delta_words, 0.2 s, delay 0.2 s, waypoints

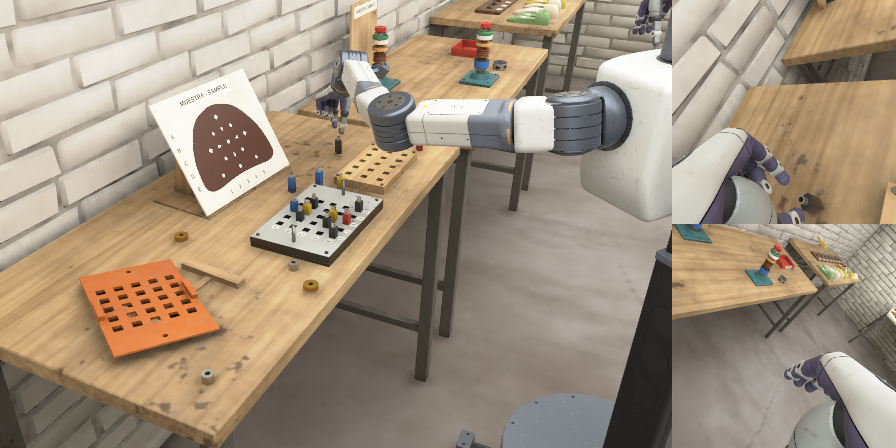R 772 398 1666, 0 100 0, 2 0 100, 96, tips 15 -12 123, 21 106 124, 4 106 125, -13 107 122, -28 104 102. L 9 647 1681, 0 100 0, 42 0 -91, 14, tips 15 -27 124, 15 -68 125, 6 -43 74, -10 -40 66, -21 -40 59. Base. Camera 726, 0 49 87, 100 0 0

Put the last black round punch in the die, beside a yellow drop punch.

R right 1 up 1 near 1 L down 8 away 2 tipleft 1 close 1t500500499i500500500m500500500r500500500l500500500 B500500500
